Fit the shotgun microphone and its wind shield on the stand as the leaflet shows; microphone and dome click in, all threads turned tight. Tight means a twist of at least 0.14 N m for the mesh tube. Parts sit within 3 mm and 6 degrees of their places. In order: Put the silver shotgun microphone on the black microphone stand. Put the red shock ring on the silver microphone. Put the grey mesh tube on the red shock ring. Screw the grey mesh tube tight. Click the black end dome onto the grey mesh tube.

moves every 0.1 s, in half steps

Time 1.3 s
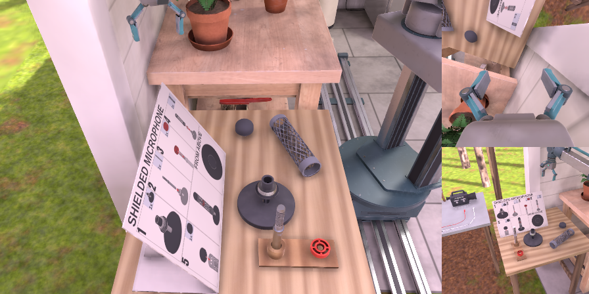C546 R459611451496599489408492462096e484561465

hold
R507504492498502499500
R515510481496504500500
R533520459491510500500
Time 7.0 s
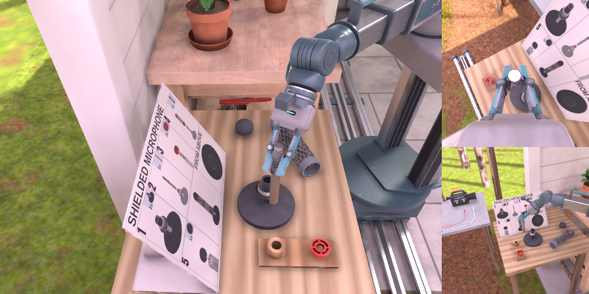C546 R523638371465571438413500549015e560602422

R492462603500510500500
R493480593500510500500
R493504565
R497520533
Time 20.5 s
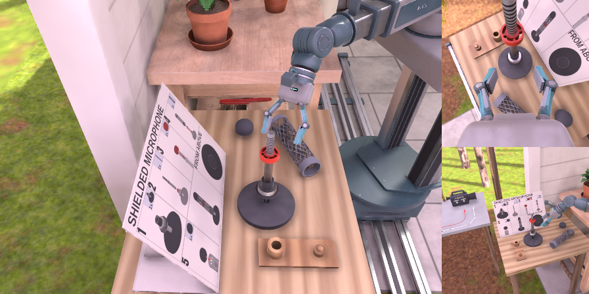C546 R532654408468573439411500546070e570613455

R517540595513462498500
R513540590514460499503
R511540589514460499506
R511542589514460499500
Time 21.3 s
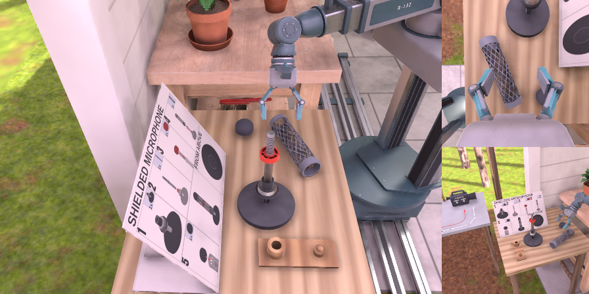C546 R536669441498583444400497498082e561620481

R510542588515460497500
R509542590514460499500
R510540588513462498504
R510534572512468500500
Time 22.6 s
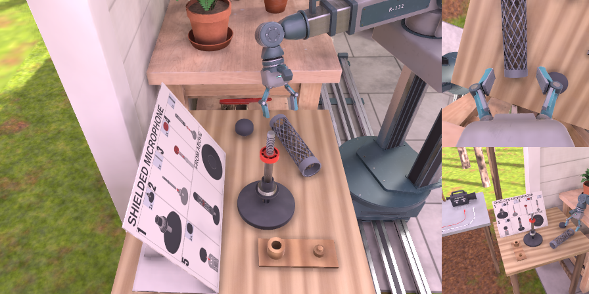C546 R539682460516588456406500467080e554629492

R510558471
R510560471
R509550475
R508538482
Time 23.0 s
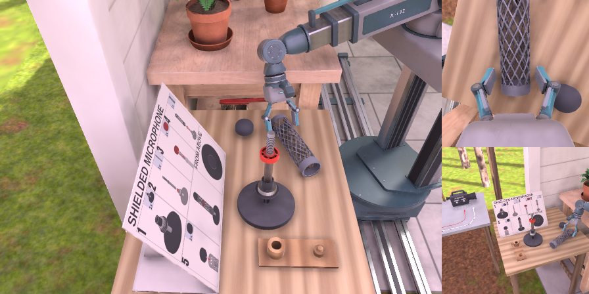C546 R541693455516588456406500466076e555638487

R504522489
R503510495500500500497
R501502498
R500500500500500500460
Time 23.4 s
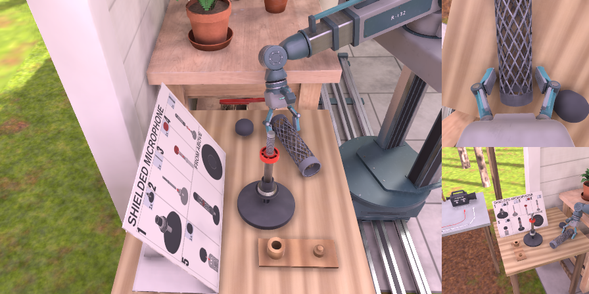C546 R541695453516588456406500467076e555640486

R500500500500500500460
R500500500500500500460
R500500500500500500460
R500500500500500500490
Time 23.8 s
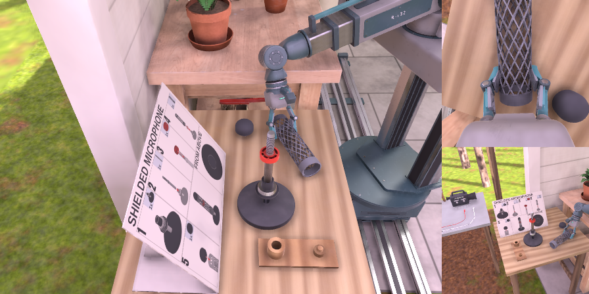C546 R541695453516588456406500467054e555640486

R500500500500500500490
R500500500500500500490
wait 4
R500482500
R498462499501498503500
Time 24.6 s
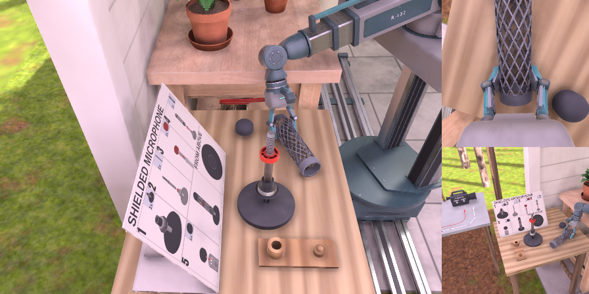C546 R541695453516588456406500467054e555639486

R497426494503494506500
R496402486504488514500
R492392477506482522500
R492398470509478528500
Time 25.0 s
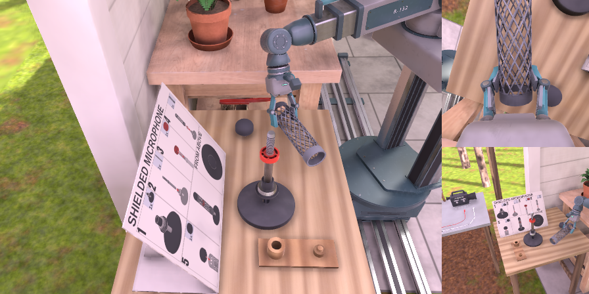C546 R540680451512590459408494461054e557626483

R489406466512474532500
R489410466513472533500
R488410465511472534500
R488410465511472534500
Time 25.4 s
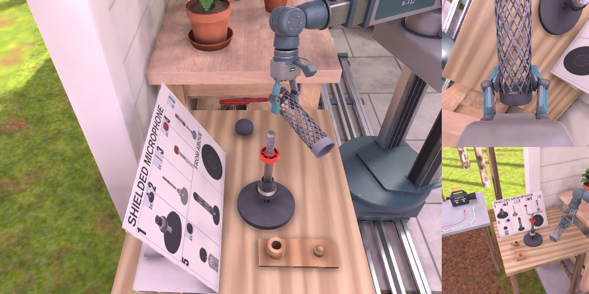C546 R539663445499594467419480445054e561610475

R488410465511472534500
R489410464512472535500
R489410464512472535500
R488410465511472534500
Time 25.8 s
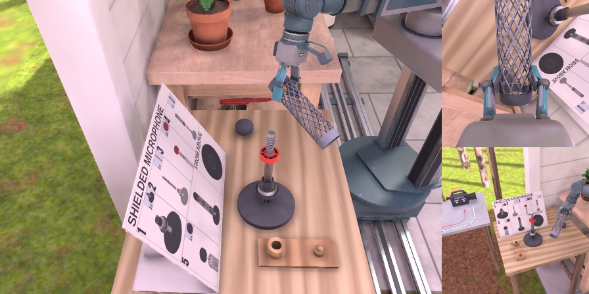C546 R537649440486595472433471432054e567597467

R488412465511472534500
R488412465511472534500
R489410464512472535500
R489410464512472535500
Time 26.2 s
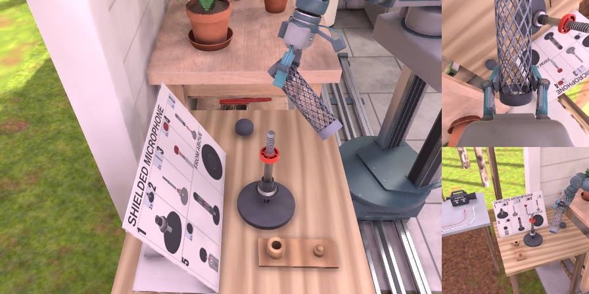C546 R534631433469592476455463418054e572585460

R488410465512472535500
R488410465512472532500
R489410464512472532500
R487410463511472534500
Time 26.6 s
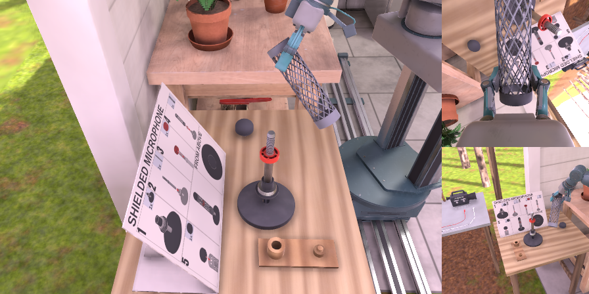C546 R532615427455586476478463410054e576575455

R488414461511472534500
R488416461512472535500
R487420458512472535500
R486424455512472535500
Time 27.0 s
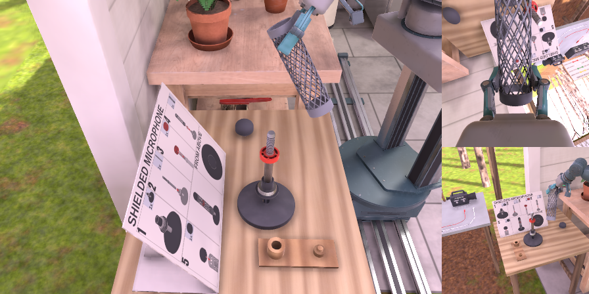C546 R530600419442577473502468405054e580566450

R484428452511474534500
R484434447511472534500
R483442442511472534500
R481452436511472534500
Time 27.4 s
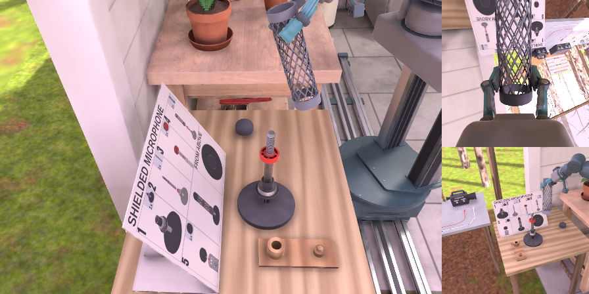C546 R527588410432566467524478405054e582561445

R480466426511472534500
R477480418512472535500
R477492411512472535500
R476504413512474532500
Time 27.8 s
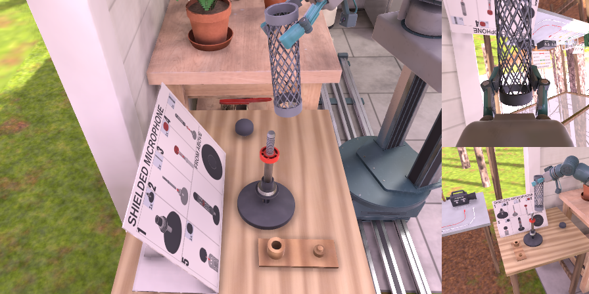C546 R523583396426554460543492410054e581563436

R482520435508480523500
R489530462504488514500
R497526485
hold
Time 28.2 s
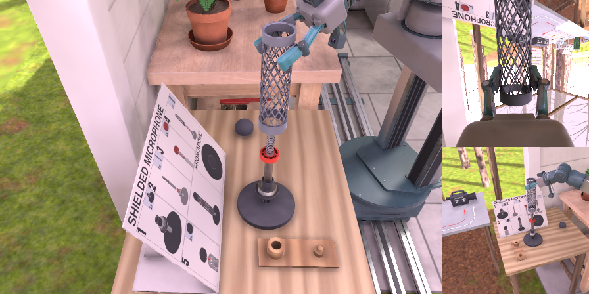C546 R521587387424547455551500414054e580569431

R500504500
R499500502500500500500
R499500502
R500504500
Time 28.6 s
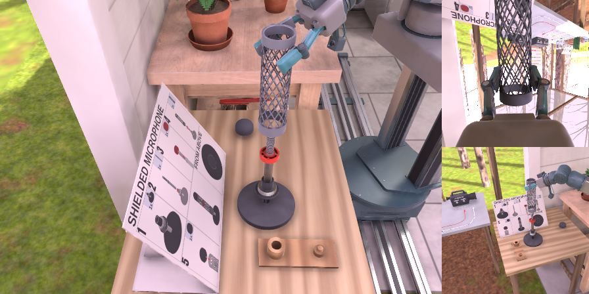C546 R521588387424547455551500414054e579570431

R500518500
R500536500
R500564500
R500588500
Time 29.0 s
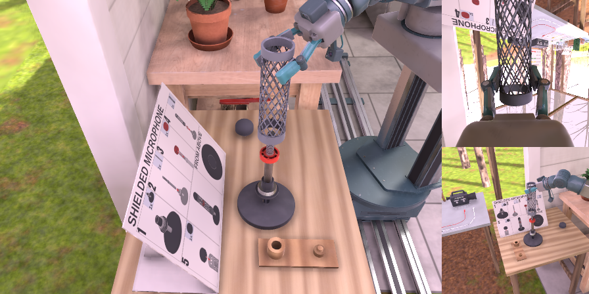C546 R521595387424547455551500414054e580574431

R500594500
R500590500
R502592501
R502600501
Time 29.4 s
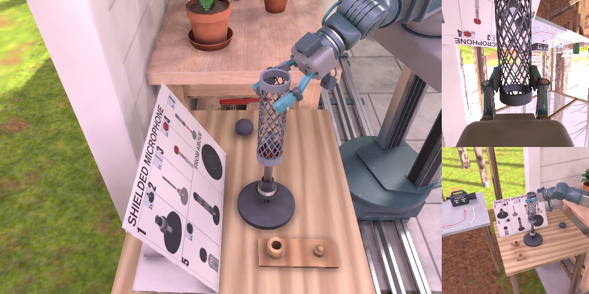C546 R521612387424547455551500414054e580589431

R499610502
R500614500
R500600500
R502580501
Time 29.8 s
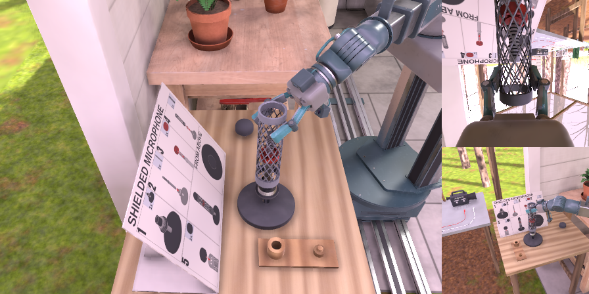C546 R521631387424546455551500414054e580605432

R502554501
R502538501
R500522500
hold
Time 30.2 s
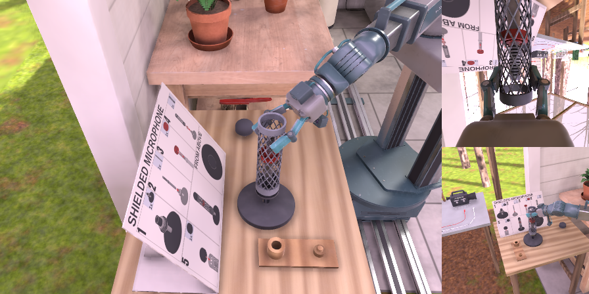C546 R521637387424547455552500414054e581611432

hold
R499506502501516498500
R498506503501532498500
R498506503501546498500
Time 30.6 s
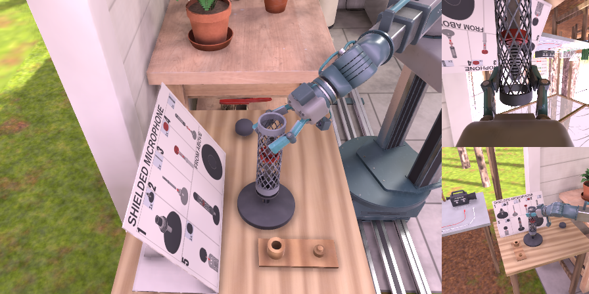C546 R521637388420547463542500409054e582611429

R500506504501550498500
R500506504501550498500
R500506504501550498500
R500506504501550498500
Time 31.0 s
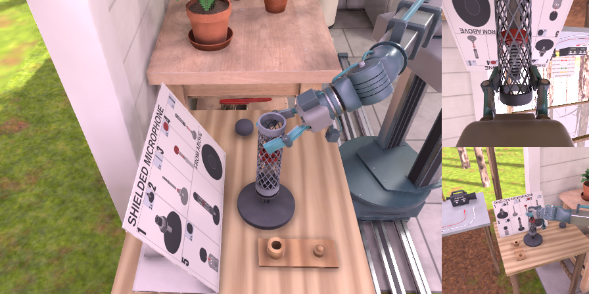C546 R521637388413547485517500401054e585611417

R500506504500550500500
R500506504500550500500
R500506504500550500500
R502506505500550500500
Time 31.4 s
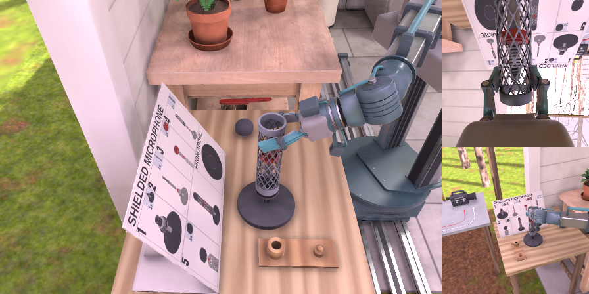C546 R521637389413547515483500401054e584611403

R502506505500550500500
R502506504500550500500
R502506504500550500500
R502506504500550500500
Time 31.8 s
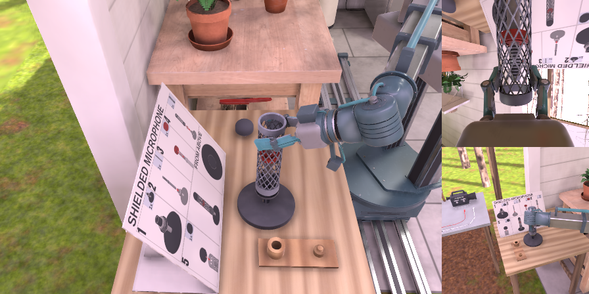C546 R521637389421547540455500411054e579611390

R502506504500550500500
R502506504500550500500
R502506504500550500500
R502506504500550500500
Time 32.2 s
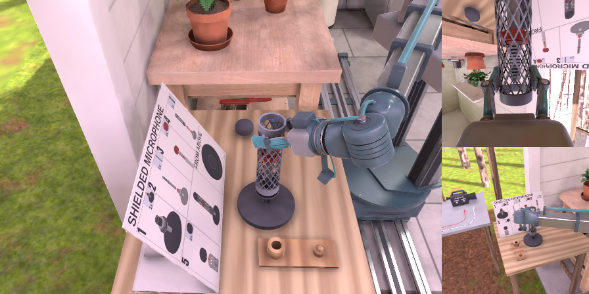C546 R521637390436547561431500428054e571611378

R503506502500546500522
R503506502500532500500
R502504501
R502498501500506500500
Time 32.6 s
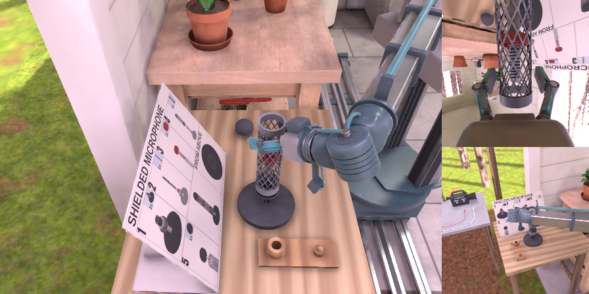C546 R522638390448547572419500441076e564612371

hold
hold
R500500500498500499500
R500498500489500491500
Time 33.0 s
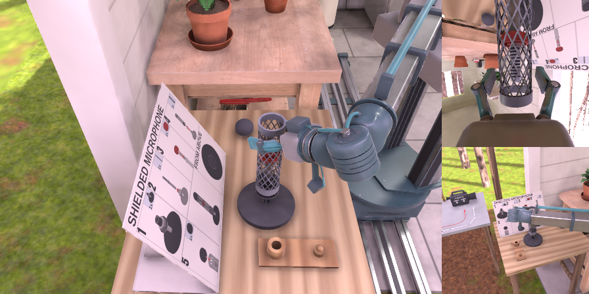C546 R522638390449548572419500442076e564611370

R500496500477500484500
R500496500469500478500
R501496498464500475500
R502496497464500475500
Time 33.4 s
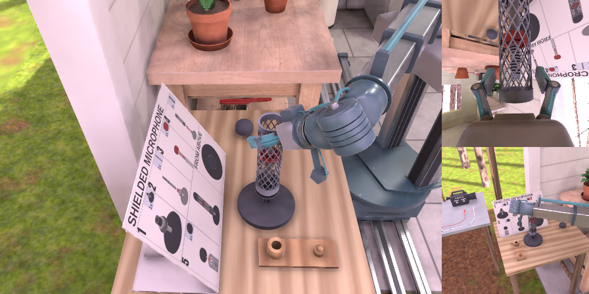C546 R522637390455564563419501442076e561603375

R502494497462500474500
R501494498462500474500
R501494498462500474500
R501494498464500475500
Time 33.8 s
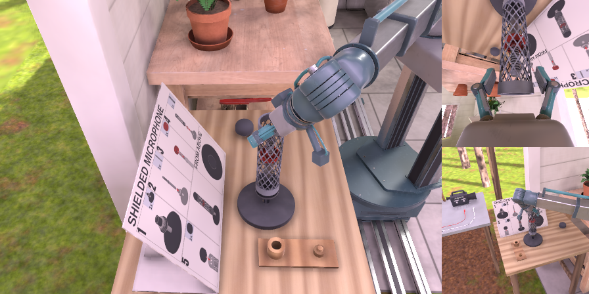C546 R522636390469584544419500442076e555592383

R502492497464500475500
R502492497464500475500
R502492497462500474500
R502492497462500474500
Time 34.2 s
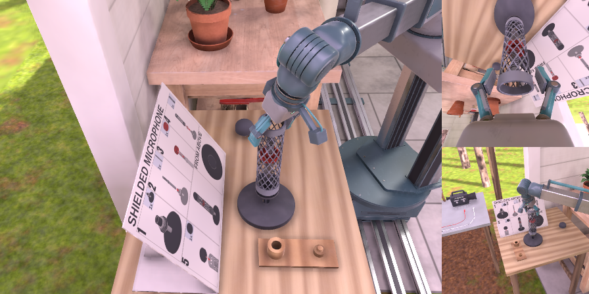C546 R522635389483596523419500442076e549585393

R502492497464500475500
R501492498465500476500
R502492497467500477500
R501494498478502483500
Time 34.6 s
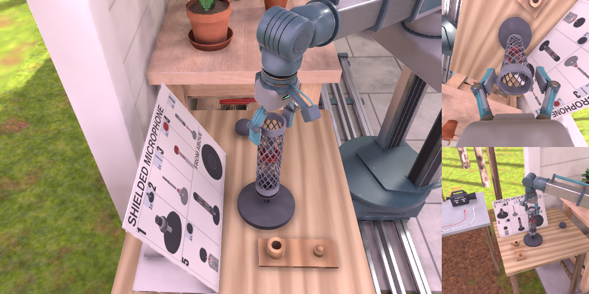C546 R523633388498600503419500442076e542581403

hold
R500500500497500498500
hold
hold
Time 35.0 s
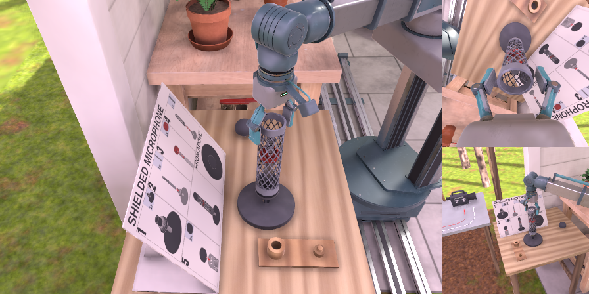C546 R523633388500600500419500442076e540581405

R500500500500456500500
R500500500500414500500
R500500500500382500500
R500500500500374500500
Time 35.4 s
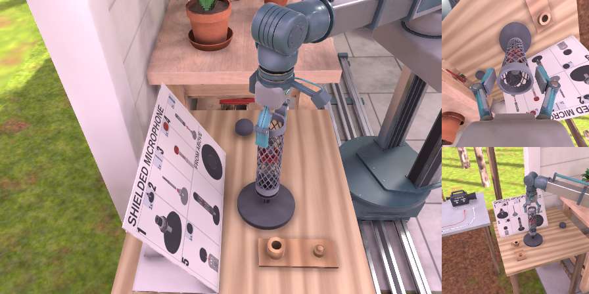C546 R523633388500600500457500410076e540581406

R500500500500372500500
R500500500500372500500
R500500500500374500500
R500500500500374500500
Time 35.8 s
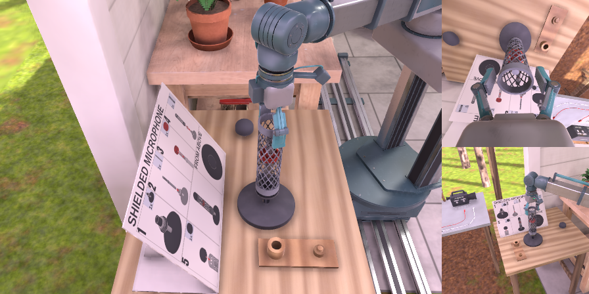C546 R523633388500600500533500406076e540581406

R500500500502372501500
R500500500502372501500
R500500500500372500500
R500500500500372500500
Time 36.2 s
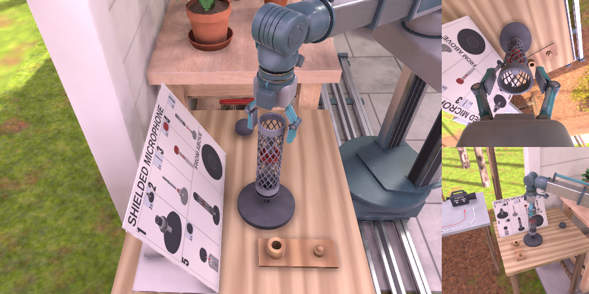C546 R523633388500600500590500457076e540581406

R500500500500372500500
R500500500500372500500
R500500500500374500500
R500500500500374500500
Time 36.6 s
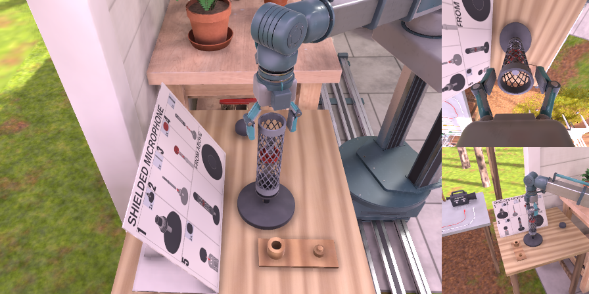C546 R523633389500600500595500533076e540581406

R500500500500372500500
R500500500500372500500
R500500500500372500500
R500500500500374500500
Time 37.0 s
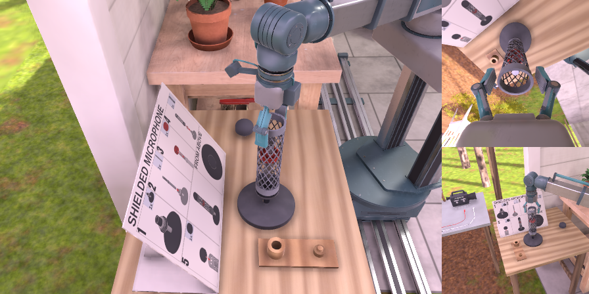C546 R523633389500600500544500590076e540581406

R500500500500372500500
R500500500500372500500
R500500500500372500500
R500500500500380500500
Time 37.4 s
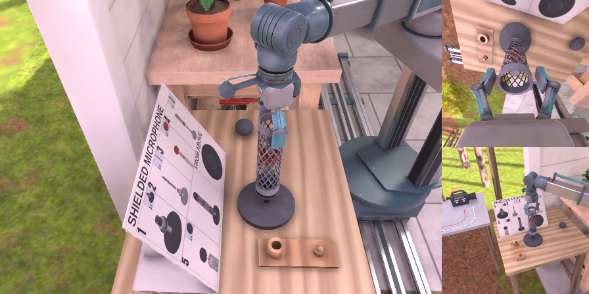C546 R523633389500600500468500595076e540581405

R500500500500416500500
hold
hold
R500500500500498500460
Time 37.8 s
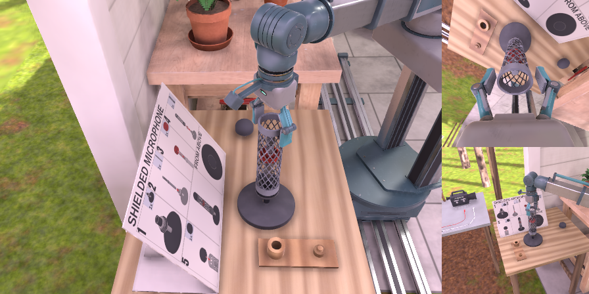C546 R523633389500600500443500582076e540581405

R500500500500500500460
R500500500500500500460
R500500500500500500460
R500500500500500500460
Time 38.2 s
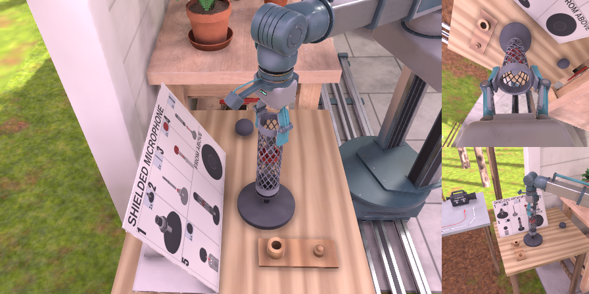C546 R523633388500600500443500582056e540581405

R500500500500500500490
R500502500500508500490
R500502500500544500490
R500502500500586500500
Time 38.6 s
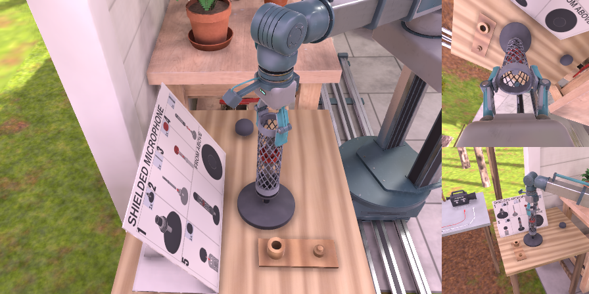C546 R523633388500600500456500590056e540581405

R500502500500616500500
R500502500500626500500
R500502500500628500500
R500502500500630500500
